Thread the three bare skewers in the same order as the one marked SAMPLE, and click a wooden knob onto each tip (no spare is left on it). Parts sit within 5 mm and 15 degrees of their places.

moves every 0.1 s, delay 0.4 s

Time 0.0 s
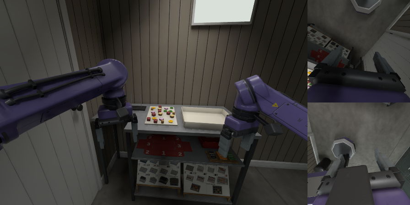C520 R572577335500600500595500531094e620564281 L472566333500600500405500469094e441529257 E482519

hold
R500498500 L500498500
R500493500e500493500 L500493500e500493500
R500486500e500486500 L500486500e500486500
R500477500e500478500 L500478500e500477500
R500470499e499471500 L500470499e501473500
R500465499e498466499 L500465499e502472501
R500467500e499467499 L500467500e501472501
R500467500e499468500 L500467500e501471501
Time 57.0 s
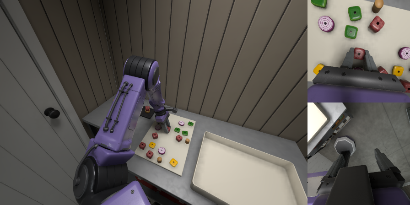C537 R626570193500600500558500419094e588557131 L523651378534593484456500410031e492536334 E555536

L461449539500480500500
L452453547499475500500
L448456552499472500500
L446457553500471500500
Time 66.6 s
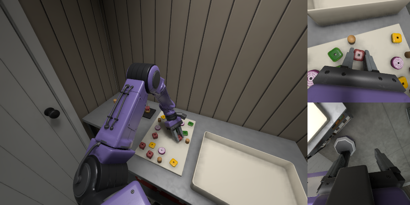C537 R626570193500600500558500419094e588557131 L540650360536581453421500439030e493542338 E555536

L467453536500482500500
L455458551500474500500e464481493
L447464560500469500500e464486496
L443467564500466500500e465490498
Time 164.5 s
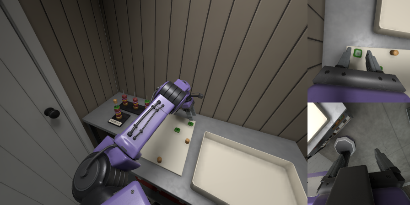C537 R626570193500600500558500419094e588557131 L566639393540588476448500414045e516560334 E555536

hold
L499508500500498500500
L499516500499496500500
L499523500499496500500
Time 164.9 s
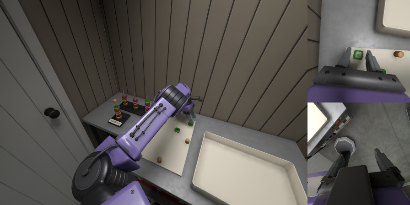C537 R626570193500600500558500419094e588557131 L567643393540588476448500414045e516561334 E555536

L499524500499497500497
L499519501
L499514500500499500497
hold
L500503500501500500497
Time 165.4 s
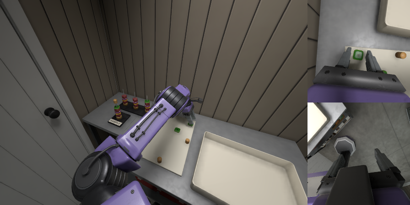C537 R626570193500600500558500419094e588557131 L566647393541588477451500413043e516564335 E555536

hold
L500500500500500500497
L500500500500500500500
L500500500500500500497
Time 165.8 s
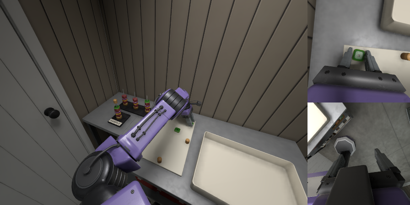C537 R626570193500600500558500419094e588557131 L566652393541588477452500412036e516566335 E555536

hold
L500500500500500500497
hold
hold
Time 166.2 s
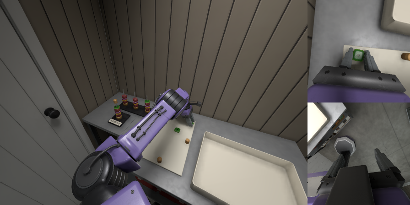C537 R626570193500600500558500419094e588557131 L566652393541588477452500412034e516566335 E555536

L500488500500500500497
L498475501
L488459505500497500500e496471493
L474450511500492500500
L455449520500486500500
L439453527500482500500
L428458532500478500500e472462501
L422462535499476500500e470467502
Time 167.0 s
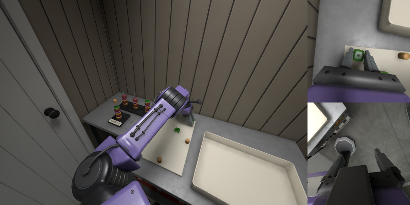C537 R626570193500600500558500419094e588557131 L565644393541588478453500412034e515559334 E555536

L421462535499474500500e470471502
L421463535499473500500e468475503
L421462535500473501500e468478504
L420463535500473501500e467482504
